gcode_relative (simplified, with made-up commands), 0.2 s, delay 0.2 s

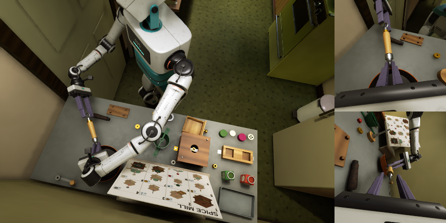R 540 59 955, 23 95 -22, 44 10 89, 46. L 580 223 913, -16 -65 -74, -97 23 0, 11. Base. Camera 408 559 1866, -25 -28 -93, -82 57 5

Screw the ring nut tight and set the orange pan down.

T2 G91 G1 X0.0 Y0.0 Z0.0 A0.0 B0.0 C0.0 S0.2
